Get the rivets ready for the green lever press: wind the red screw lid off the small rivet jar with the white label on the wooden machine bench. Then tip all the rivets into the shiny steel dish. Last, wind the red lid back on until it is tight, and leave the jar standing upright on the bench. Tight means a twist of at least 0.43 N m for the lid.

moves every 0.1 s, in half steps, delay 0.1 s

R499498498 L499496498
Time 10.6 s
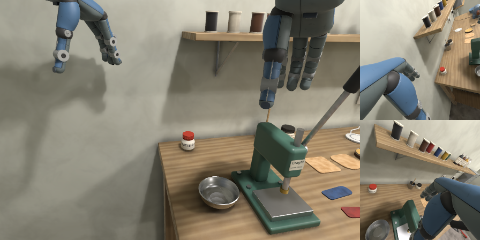C524 R555530369500600500555500584154t526483696i537667699m507668700r478668694e515406248 L434524411500600500445500417153t527517696i537333698m507332700r478331694e409400294

hold
Ri501500500m501500500r500484502
Ri503500500m502500500r500434490
R499496496i504500500m503500500r502407454 L501498496
Rm503500500r504423417
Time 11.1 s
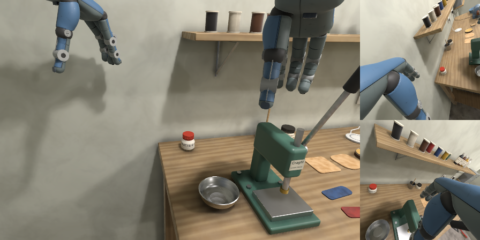C524 R555530369500600500555500583154t526483696i539667699m508668700r478619690e515406249 L434523411500600500445500417153t527517696i537333698m507332700r478331694e409400294

Rr504466428
hold
Rr500500490
R500498498
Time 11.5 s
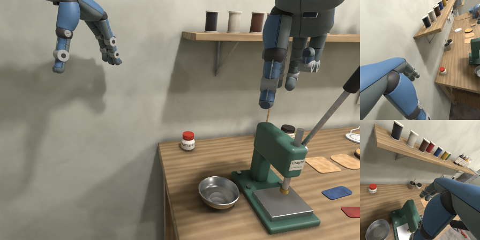C524 R555530369500600500555500583154t526482696i541667699m511668700r482564608e515406248 L435524411500600500445500417153t527517696i537333698m507332700r478331694e409400294

hold
Li502500500m501500500r500517502
Li503500500m502500500r500566490
Li504500500m503500500r502593454
Lm503500500r504577417
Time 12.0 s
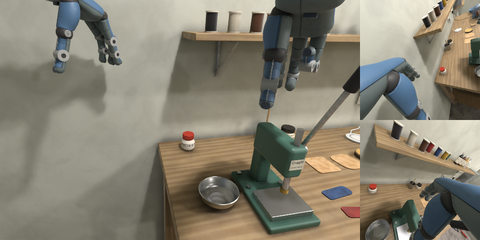C524 R555530369500600500555500583154t526482696i541667699m511668700r481564607e515406248 L435524411500600500445500417153t527517696i539333699m508332700r478360695e409400294

Lr504534428
hold
Lr500499490
Rt500501500i501498501m500499500 Lt500499500i500502501m500501500
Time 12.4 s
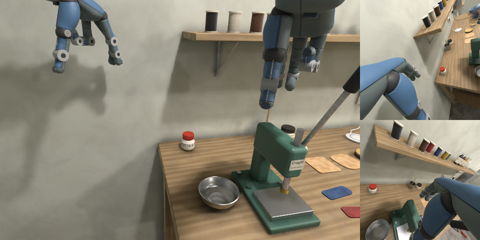C524 R555530369500600500555500583154t526482696i541667699m511668700r481564607e515406248 L435524411500600500445500417153t527518696i541333699m511332700r482436609e409400294

R488506491506500508500t500509502i501487501m500491500 L510508502500504500500t500491502i500513501m500509500e488500532
R473520483514500520500t500514502i500485501m500488500 L528524511502510500500t500486502i500515501m500512500e470498559
R451540470524500536500t500514502i500489500m500488500 L554546523502518500500t500486501i500511500m500512500e467504591
R431560461533500553500t500508500i500490499m500488500 L581566533502526500500i500510499m500512500
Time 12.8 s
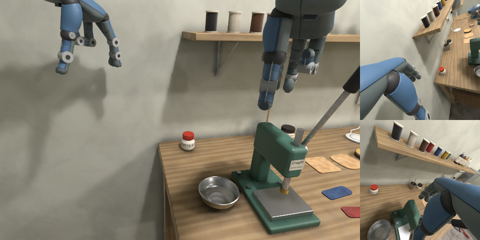C524 R553531368497600502555500584141t526490698i542654700m511660700r481564607e516405247 L436525412500600500443500418141t527510698i541346700m511341700r482435607e407400296

R417576452540500565500i500489500m500488500 L599580541504530501500t500496500i500511500m500512500
R409584448543500570500i500489500m500488500 L607590543504534501500i501511500m500512500
R416586448545500572500t500504498i500494500m500488500e710616444 L609590544506534499500t500497498i501512500m500512500e503556638
R425584450545500572500t500510500i500495500m500495500e719650450 L605588545506534499500t500490500i500512500m500512500
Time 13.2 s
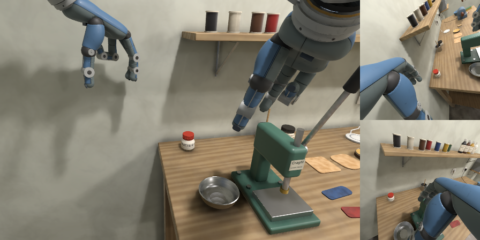C524 R540542363467592522555499584118t527499698i542641700m511644700r481564607e535410238 L450538418498600500431498428117t527501698i541359700m511356699r482435607e405404314

R447584453543500572500t500512500i500496500m500495500e720684454 L603584544507532497500t500488500i500505500m500511500
R472584454541500571500t500501500i500499500m500499500e704708459 L599582541507530497500t500489500i500504500m500505500
R494582455540498569500t500507500i500495500m500494499r500501498e675716471 L595580541507530497500t500490500m500503500
R506580456538498564500t500504500i500499500m500498500r500500499e633708494 L591576540505528497500t500501500i500501500
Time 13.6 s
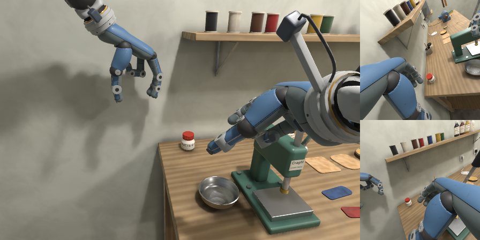C524 R529555358437565543555498583102t527509698i542636700m511637700r481564607e566432232 L467552426496600502418498442094t527489698i542369700m511369700r482435607e410414332

R512580458537498562500e594692522 L588574537505528495500t500493500i499505500m500506499r500500497
R513578460536500560500t500503500i500499500m500499500e554670558 L589578539505530495500t500496500i500501500m500501500r500500499
R511574463532500557500t500513500i500494500m500494499r500501497e529658581 L593584542507532497500
R505564468528500548500t500502500i500501500m500501500r500500501e515644575 L600588548505532497500t500497500i500498500r500500501
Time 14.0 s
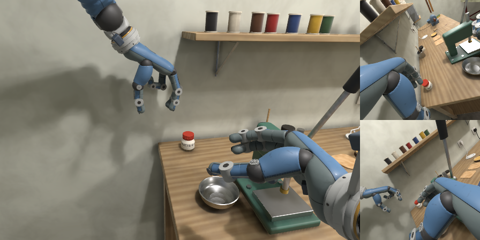C524 R530565352420530553555499584095t527513698i542634700m511634699r481564606e584462232 L482565432496600504410498456083t527482698i541373700m511373699r482435605e416428345

R504552474522500538500r500500501 L604590549505532497500r500500501
R503534480515500526500i500504500 L599580552505524497500i500499500
L589568551505516495500
Rt500499500 L572550545505508495500
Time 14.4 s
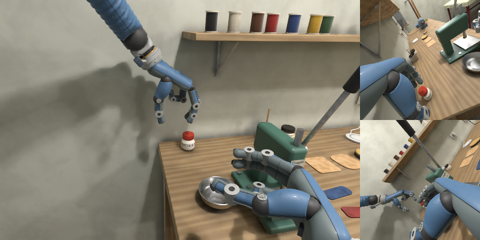C524 R531573348416502555555500584093t527516698i542635700m511635699r481564606e587483240 L499580440496600504404498473082t527479698i541371700m511371700r482435606e426449356

L553534539
L533520526
hold
hold
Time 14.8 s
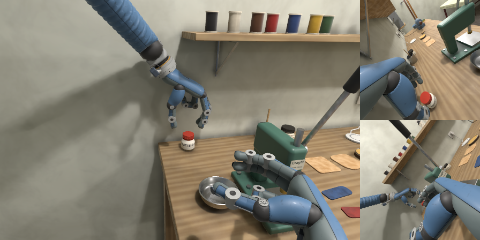C524 R531574347417500555555500583094t526515698i542635700m511635699r481564606e587485240 L509587448497600505403498477082t527479698i542371700m511371700r482435606e431464361

hold
R496498499
hold
hold
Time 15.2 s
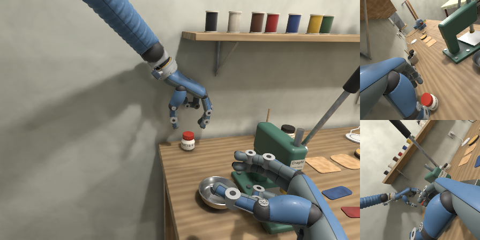C524 R531574347417500555555500583094t526515698i542635700m511635699r481564606e587485240 L511588448498600507403500477082t527479698i542371700m511371700r482435606e431464361

hold
R496494501 L492496498
R494492501 L490494498
hold
hold
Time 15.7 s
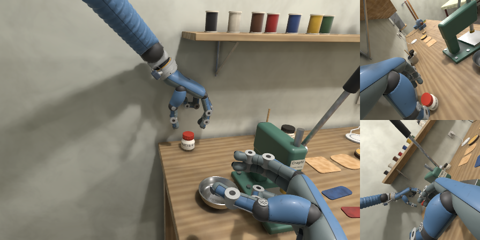C524 R531574348417500555555501583094t526515698i542635700m511635699r481564606e587485241 L510588448498600507403500477082t527479698i542371700m511371700r482435606e431464361

hold
hold
L498514501t500495500i500505500m500505500
L498530501
L496548501i500505500m500505500
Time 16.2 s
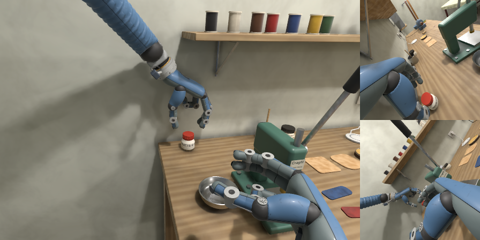C524 R531574348417500555555501583094t526515698i542635700m511635699r481564606e587484241 L510588448498600507403500477080t527478698i542372700m511372700r482435606e430464361

L496554501t500496500i500505500m500505500e511564513
L496546501t499496500i500505500m500505500e511560513
L496536499t499496500i500505500m500505500
L497524497t500496500i500505500m500505500
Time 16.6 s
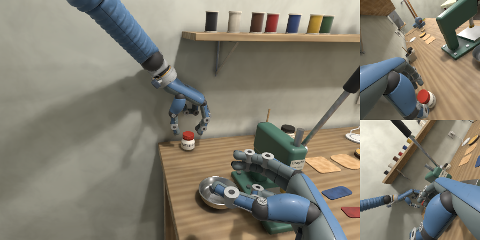C524 R531574348417500555555501583094t526515698i542635700m511635699r481564606e587484241 L510596449498600506403500477067t527473698i542379700m511380699r482435606e431470363

L497514497t500496500i500505500m500505500
Lt500495500i500505500m500505500
Lt500495500i500505500m500505500
Lt500495500i500505500m500505500
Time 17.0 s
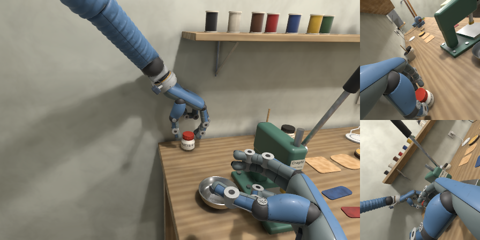C524 R531574348417500555555501583094t526515698i542635700m511635699r481564606e587484241 L510600449498600507403500477056t526468698i542386700m511386699r482435606e431473364

Lt500495500i500505500m500505500
Lt500495500i500505500m501505500
Lt500495500i500505500m501505500
Lt500494500i500505500m500505500
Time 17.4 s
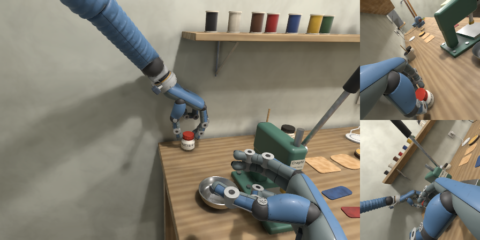C524 R531574348417500555555501583094t526515698i542635700m511635699r481564606e587484241 L510600449498600507403500477043t527462698i542392700m511392699r482435606e431473364

Lt500498500i500501500m500501500
L494498499t501487497i499505498m499505498r500500498
Lt502476494i499510497m499510496r500500495
Lt502468491i498515496m499514494
Lt502470491r500500495
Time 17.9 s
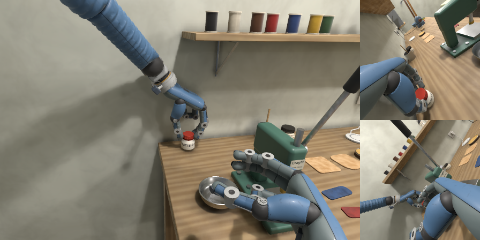C524 R531574348417500555555501583094t526515698i542635700m511635699r481564606e587484241 L510600449498600507403500477038t527458698i542394699m511394700r482435604e431473364

Lt503469491i498516496m500516494r500500495
Lr500499495
Lr500499496
Lr500499496
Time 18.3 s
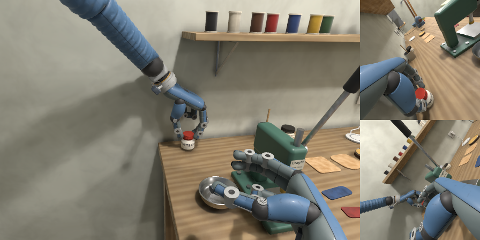C524 R531574348417500555555501583094t526515698i542635700m511635699r481564606e587484241 L510600449498600507403500477036t526457698i542395700m511395699r482435597e431473364

Lr500499496
hold
L497496495r500498497
hold
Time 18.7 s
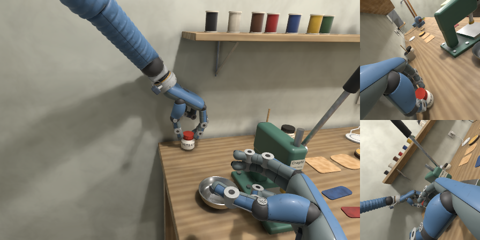C524 R531574348417500555555501583094t526515698i542635700m511635699r481564606e587484241 L510600449498600507403500477036t526457698i542395700m511395699r481433593e431473364

hold
hold
L496480499
L495462497
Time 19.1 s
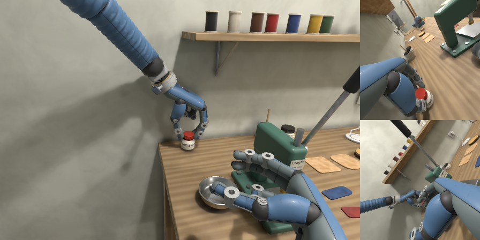C524 R531574348417500555555501583094t526515698i542635700m511635699r481564606e587484241 L510600448498600507403500477036t526457698i542395700m511395699r481432591e431472364

L494440482500506500500
L493428461500516500500
L489432424500534500500
L484442390500550500500e484448488
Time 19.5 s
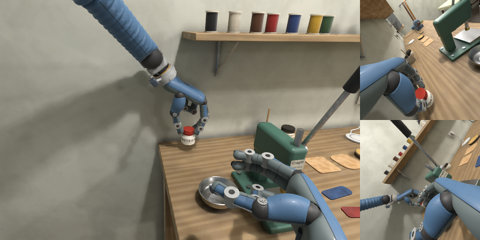C524 R531574348416500555555500584094t526515698i542635700m511635699r481564606e587484241 L510592445499600507402500482036t526457698i542395700m511395699r481432591e430466362

L482454366498560500500e485450486
L480458356498564501500
L480458354496566501500
L480458354496566501500
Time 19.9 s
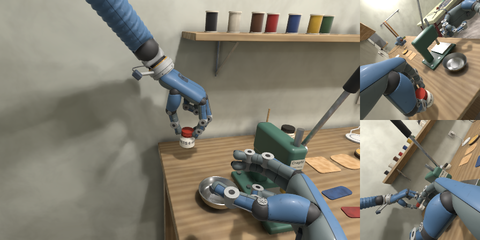C524 R531574348416500555555500584094t526515698i542635700m511635699r481564606e587484241 L508584424501600509401500514036t526457698i542395700m511395699r481432591e426452359

L480460354496568501500e503474478
L482460354495568503500e512480474
L488458358495570503500e525490473
L494456365495574503500e529498474
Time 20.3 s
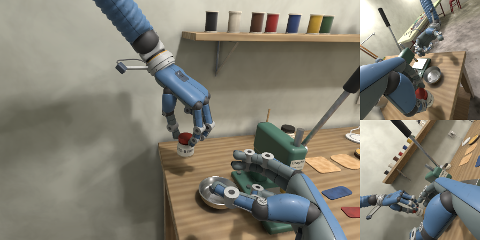C524 R531574348416500555555500584094t526515698i542635700m511635699r481564606e587484241 L506578401504600509413500550036t526457698i542395700m511395699r481432591e423442354

L504454378493576503500e538512476
L513456392495578503500e548526480
L520456404495576503500e554536482
L525456411495576503500e557542482
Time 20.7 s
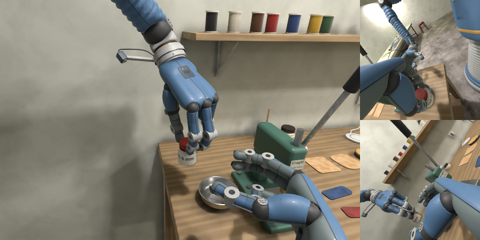C524 R531574348416500555555500584094t526515698i542635700m511635699r481564606e587484241 L507571381507600506442499581036t526457698i542395700m511395699r481432591e427439347

L526456414495576503500e557548484
L526456416498576501500t505469491i497516495r500499499e546548496
L524458423498570501500e538550503
L520464433498560501500e528550513
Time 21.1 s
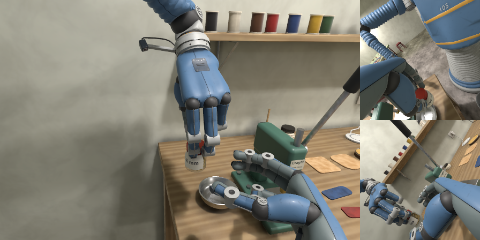C524 R531574348417500555555501583094t526515698i542635700m511635699r481564606e587484241 L512565367508600502481499598036t527457698i542395700m511395699r481431590e434442343

L514468448498548501500e526546510
L511476461498536501500e527542506
L505484477e523536505
L501492488498510500500e517530506
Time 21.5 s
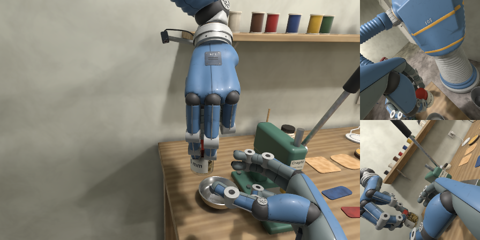C524 R531574348417500555555501583094t526515698i542635700m511635699r481564606e587484241 L514560359507600500509499600036t528458698i542395700m511395699r481431590e437445342

R496498499
hold
hold
R479496510502498500500t500504500i500496500m500496500
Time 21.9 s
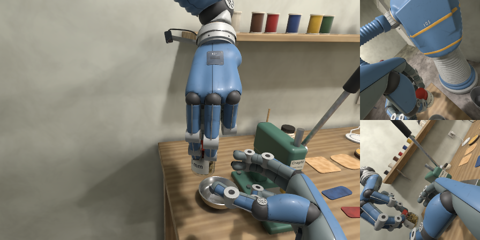C524 R531574348417500555555501583094t526515698i542635700m511635699r481564606e587484241 L515560358507600499511500599036t528458698i542395700m511395699r481431590e438446342

R464496521t500505500i500495500m500495500
R447498533i500495500m500495500
R440498537500500498500t500504500i500495500m500495500
R443498534t500504500i500495500m500495500
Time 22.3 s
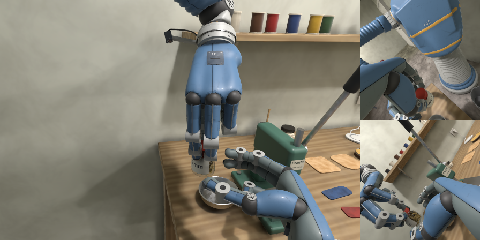C524 R525574351416499554554500584085t527519698i542630700m511630699r481564606e586486244 L515560358507600499511500599036t528458698i542395700m511395699r481431590e438446342

R451498528t500504500i500495500m500495500
R465496519t500504500i500495500m500495500
R477496511t500504500i500495500m500495500
R488496506t500504500i500495500m500495500
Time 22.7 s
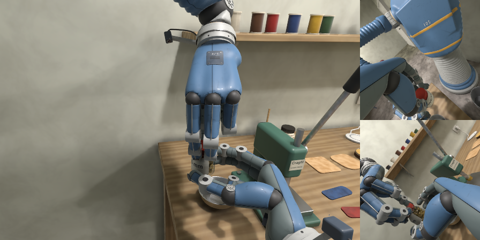C524 R518574356416500554554500584073t527524698i542623700m511623699r481564606e583487250 L515560358507600499511500599036t528458698i542395700m511395699r481431590e438446342

Rt500504500i500495500m500495500 Lt502469491m499515495
Rt500504500i500495500m500495500
Rt499504500i500495500m500495500
Rt499504500i500495500m500495500
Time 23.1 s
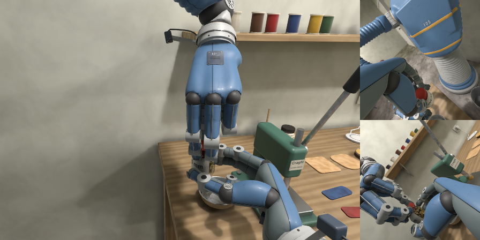C524 R517574356416500554554500584062t527529698i542617700m511617699r481564606e583487250 L515560358507600499511500599036t527458698i542395700m511395699r481431590e438446342

Rt500505500i500495500m500495500
Rt500505500i500495500m500495500
R496498499t500505500i500495500m501500500
Rt500505499i500498499m500498499
Rt501516497i499493498m500493498r500501496
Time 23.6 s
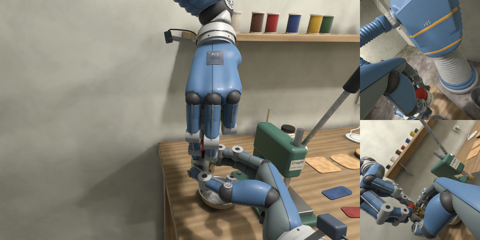C524 R517574357416500554554500584052t526533698i542611700m511612700r481564606e583487251 L515560358507600499511500599036t527458698i542395700m511395699r481431590e438446342

R496496499t502527494i498487497m499487496r500500495
Rt502530492i498485496m499485495r500500495
Rt503531492i498484496m499484495r500500495
Rr500501495
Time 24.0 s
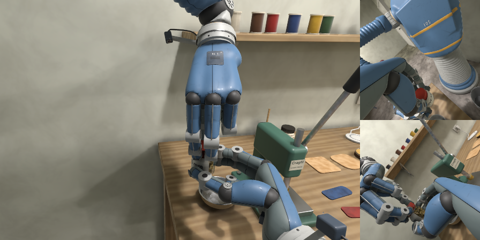C524 R517574357416500554554500584049t526536698i541610699m511611699r481565601e583487251 L515560358507600499511500599036t526458698i542395700m511395699r481431590e438446342

Rr500501496
Rr500501496
Rr500501496
hold
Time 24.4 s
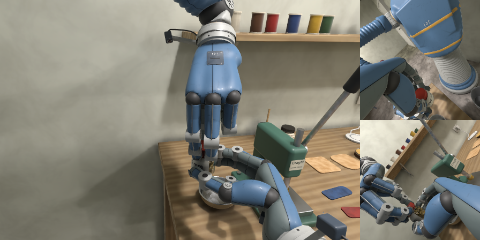C524 R517574357416500554554499584048t526536698i541610699m510611699r481566596e583487251 L515560358507600499511500599036t526458698i542396699m511395699r481431590e438446342

Rr500501497
R497496497
Rr500502498
hold
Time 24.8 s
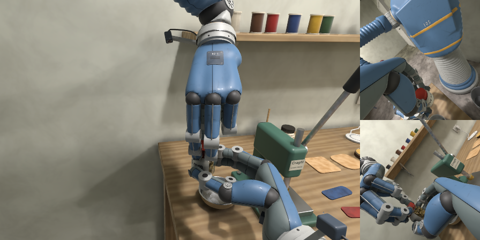C524 R517574356416500554554499584048t526536698i541610699m510611699r481567592e583487251 L515560358507600499511500599036t526458698i542396699m511395699r481431590e438446342

hold
R497498497500504500500 L496496499500490500500
R497498497500508500500 L496496499500478500500
R495498497500512500500 L496494499500468500500
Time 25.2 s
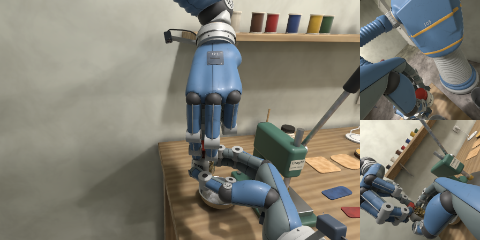C524 R517574356417500555555500583048t526536698i541610699m510611699r481569591e583487250 L515560358507600499509500600036t525457698i542396699m511395700r481431590e438446342

R493496494500514500500 L497494497500462498500
R493496494500516500500 L497494497500460498500t509470492
R493496494500518500500 L497494497500456498500
R493498494500520500500 L499494498500452498500t513470492m499517493e482476498
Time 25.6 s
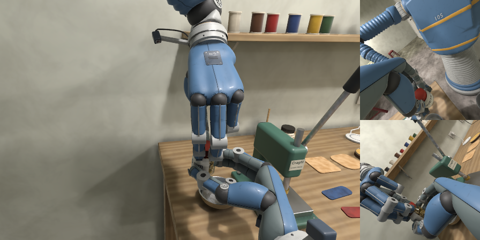C524 R517574356421500561561500579048t527537697i541611700m510612700r481569591e584488250 L515560357507600501489500599035t519457697i542398699m511394700r481431590e434441342

R493498494500522500500t502528494i499482496m500483494r500500499 L498494500500446498500t516470492m499518493
R493498494500526500500 L498494500500436498500
R491498494500530500500 L496494499500426498500t518469492
R487496493502534500500 L497494497500416498500e463446475
